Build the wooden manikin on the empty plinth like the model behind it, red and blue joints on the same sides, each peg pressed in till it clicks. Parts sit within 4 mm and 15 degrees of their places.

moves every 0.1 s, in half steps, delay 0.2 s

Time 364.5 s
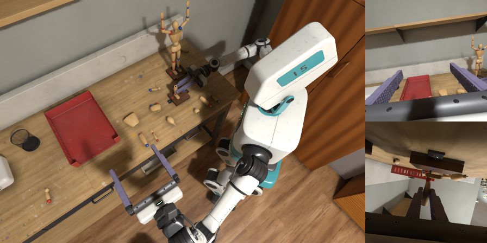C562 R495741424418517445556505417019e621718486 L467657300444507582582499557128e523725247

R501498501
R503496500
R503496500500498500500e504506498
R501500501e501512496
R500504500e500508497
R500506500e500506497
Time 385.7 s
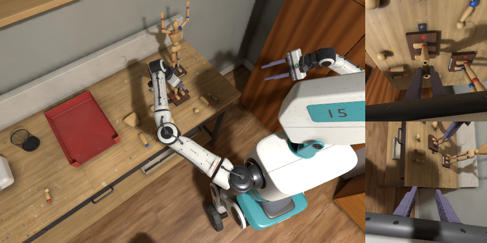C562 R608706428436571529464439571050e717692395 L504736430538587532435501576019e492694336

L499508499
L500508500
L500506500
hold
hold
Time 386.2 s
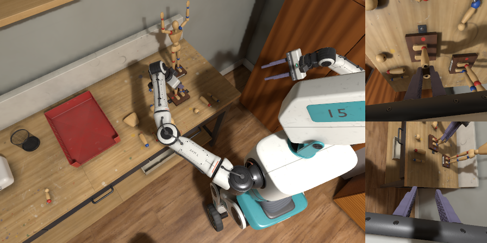C562 R608706428436571529464439571050e717692395 L504738430538587532435501576019e492695336

hold
L500512500
L500522500
L499528499
L500536500
L499538499
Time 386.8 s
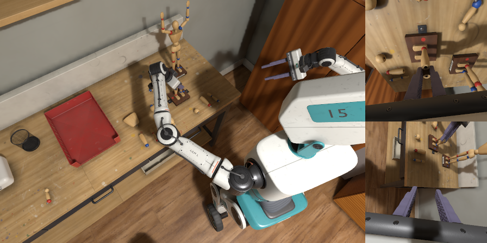C562 R608706427435571529465439571050e717692395 L504739430539586533435500576019e492696336

L500532500
L500520500
L500506500
L500498500
L500492500
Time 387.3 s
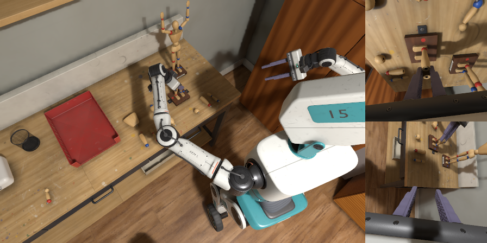C562 R608706427436571529465439571050e717692395 L504740430539586534435500576019e491696335

hold
hold
L500494500500500500516
L500496500
hold
hold
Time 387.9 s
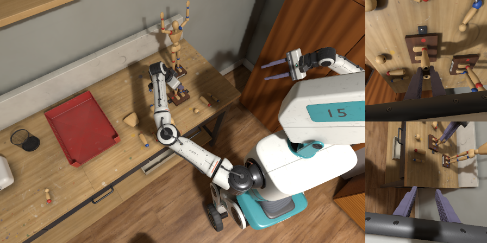C562 R608706428436571529464439571050e717692395 L504740430538587532435501576019e492696336

L500504500
hold
hold
hold
hold
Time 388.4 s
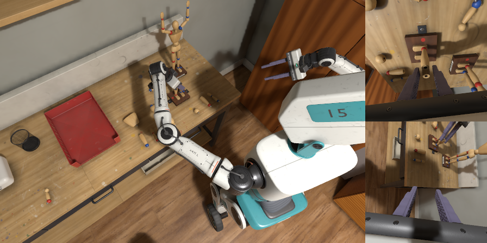C562 R608706428436571529464439571050e717692395 L504739430538587532435500576035e492696336

hold
L491482492
L483462481499496499500
L466442460493488499500
L452434440484480499500e484460471
L442438428477468498500e482454467
L439450420470460497505
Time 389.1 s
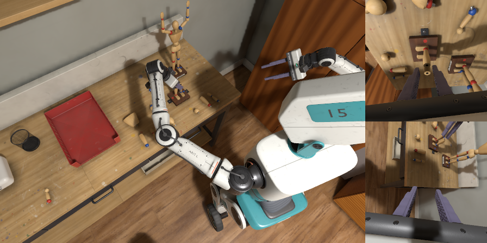C562 R608706428436571529464439571050e717692395 L498730424537588531430504572035e489690331

L438466414466454498500
L438480414466448501509
L440492412466446504500
L440502412466444504507
L441516414468442505500
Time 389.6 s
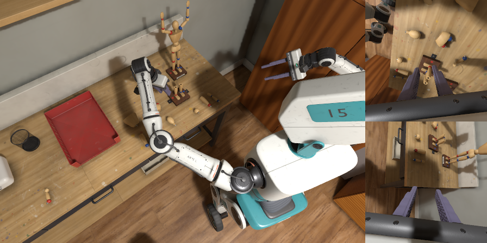C562 R608706428435571529464439571050e717692395 L481719401527594519408520533044e485683321

L441528414470442508505
L443540415472444509500e485506452
L446550418473446511500
L450562422478450512500
L453572428480456512500
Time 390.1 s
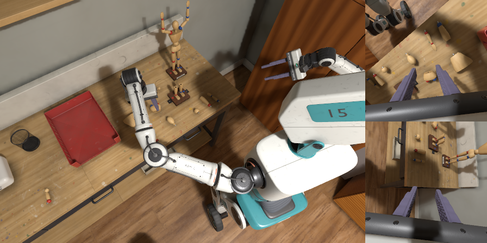C562 R608706427435571529464439571050e717692395 L465727377514599503404514474053e480685308

L460576437486466509500
L470572453492478506500
L484556471496490504500
L493538487
L498518496
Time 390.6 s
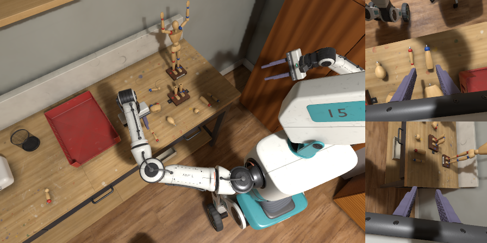C562 R608706427436571529464439571050e717692395 L454746361506600492417501444053e478692297

hold
hold
hold
L500518500
L501536499
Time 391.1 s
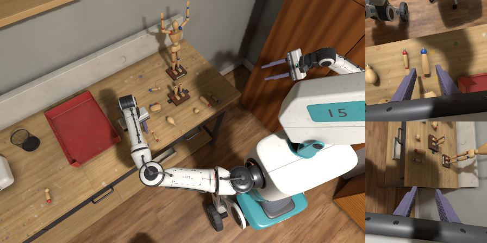C562 R608706428436571529464439571050e717692395 L454749360506600492417500444053e478692296

L501544499
L501540499500498500460
L501528499500498500460
L501514499500500500460
L501506499
